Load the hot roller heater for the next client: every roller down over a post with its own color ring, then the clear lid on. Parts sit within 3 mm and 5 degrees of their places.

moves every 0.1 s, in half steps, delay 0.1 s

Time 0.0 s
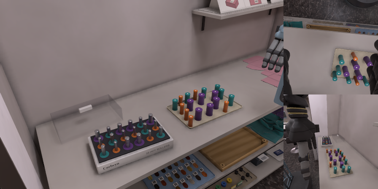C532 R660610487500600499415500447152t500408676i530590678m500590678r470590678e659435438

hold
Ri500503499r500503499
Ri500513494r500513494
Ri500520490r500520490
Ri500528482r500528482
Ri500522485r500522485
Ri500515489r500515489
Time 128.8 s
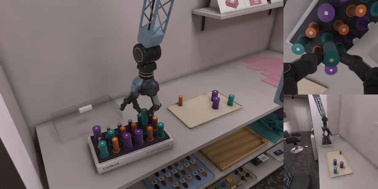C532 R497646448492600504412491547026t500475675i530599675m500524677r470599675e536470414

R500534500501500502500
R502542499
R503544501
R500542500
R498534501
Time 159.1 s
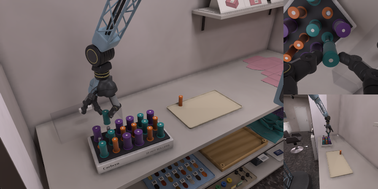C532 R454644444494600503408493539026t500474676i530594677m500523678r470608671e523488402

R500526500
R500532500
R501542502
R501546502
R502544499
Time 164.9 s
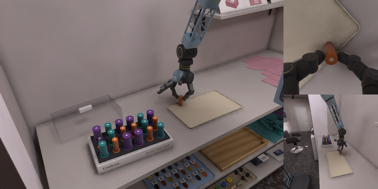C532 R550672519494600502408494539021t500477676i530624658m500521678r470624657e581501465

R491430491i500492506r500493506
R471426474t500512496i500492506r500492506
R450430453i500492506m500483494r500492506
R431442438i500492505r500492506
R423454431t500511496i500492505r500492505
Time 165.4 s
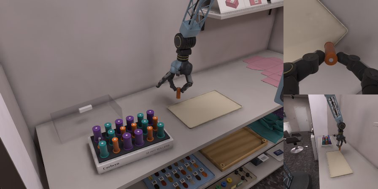C532 R542654512494600503408493539019t500478676i530612667m500520678r470612667e575484457

R421466428i500492505
R420470428i500492505r500497502
R420474428i500492505r500496502
R419478427
R419482427
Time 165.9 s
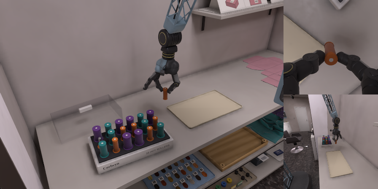C532 R521646493494600503408493539019t500478676i530600674m500520678r470604672e559475443

R419484427i500499500r500497502e437488437
R419486427r500496502
R416488426
R417488428i500498501r500499500
R419490427i500497501r500499500
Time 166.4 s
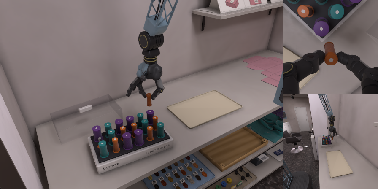C532 R499642473494600503408494539019t500478676i530598675m500520678r470598675e544473427

R418492425r500498501
R417494423
R416494426i500499500r500497501
R419496427
R419498427
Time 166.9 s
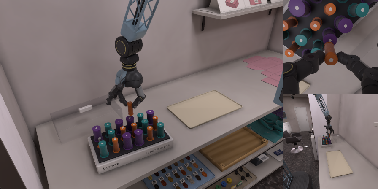C532 R476640453494600503408494539019t500478676i530594676m500520678r470596676e531475410

R418500425
R418502425
R420504428
R431506438
R444508450
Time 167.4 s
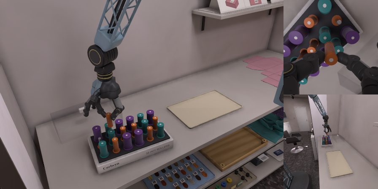C532 R455641433495600503408494539019t500478676i530594676m500520678r470595676e521481394

R462508465
R479508479
R489504492
hold
R502500499
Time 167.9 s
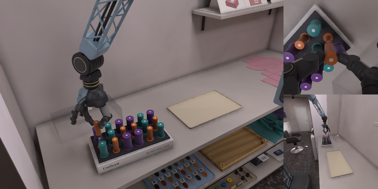C532 R447642427494600503408494539019t500478676i530594676m500520678r470595676e519485390

hold
hold
hold
R502512504
R502526504499500503500
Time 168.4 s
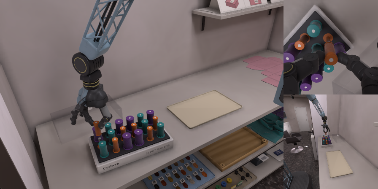C532 R447643427494600503408493539019t500478676i530594676m500520678r470595676e519485391

R502530504
R501528502e492522497
R500532500e491526496
R499542498
R501546502
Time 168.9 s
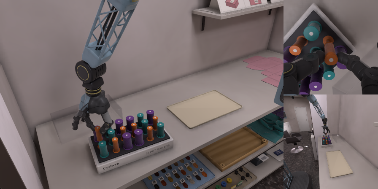C532 R447653427493600502408493539019t500478676i530594676m500520678r470595676e517493392

R501542502
R500532500
R500522500
R500512500
hold
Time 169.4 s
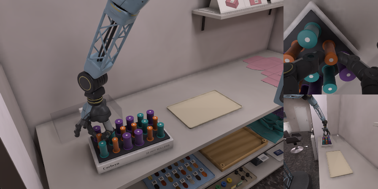C532 R447661427493600502408493539018t500478675i530594676m500520678r470595676e515499393

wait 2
R501502502t500506498m500491497
Rt500501500m500499500
Rt500499500m500501500
hold
R500500500t500499500m500501500
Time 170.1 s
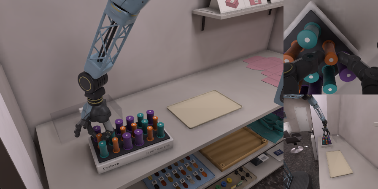C532 R448661427493600502408493539022t500476676i530594676m500522678r470595676e515499393

R500496500t500499500
R500484500t500495500i500502499m500505500r500502499
R501474502t500493500i500515492m500506500r500515492
R497460508502496499500t500494500i500520489m500505500r500520489
R492454520505490497500t500499500i500517490m500501500r500520488
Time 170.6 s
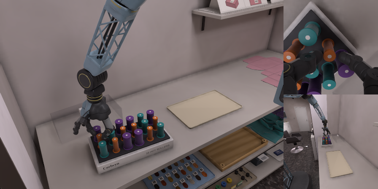C532 R447656428493600503408492538033t500470676i530606670m500527678r470607670e516495392

R479458539510482497500t500498500i500514490m500502500r500516489
R472468556513474496500t500495500i500511492m500506500r500510491
R469480567515472495500t500491500i500509493m500509500r500507494
R468486570516472496500t500489500i500506495m500511500
R468490570514472497500t500488500m500512500
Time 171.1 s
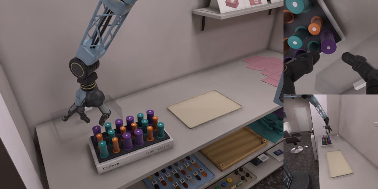C532 R440648442495599513401493516048t500463676i530623659m500535678r470624657e516498393

R468494570515472499500t500488500m500512500
R466496571518472500500t500488500i500501499m500512500
R468500570518472500500t500491500
R468500570517472503500t500494500
R468504570515472504500
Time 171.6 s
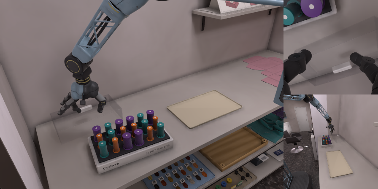C532 R431647461491596525401493488077t500449676i530624657m500549678r470624657e516508398

R468506570515472504500
R468508570516470505500
R470512569516470505500
R471516568515472508500
R474520560515474508500
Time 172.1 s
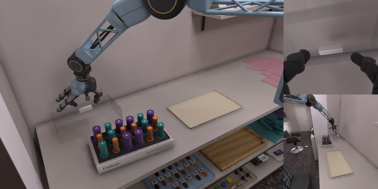C532 R422650480479592533408494461079t500448676i530624657m500550678r470624657e519522407

R479522547513478507500
R484520530510482506500
R492514520507486505500
R498508510
hold
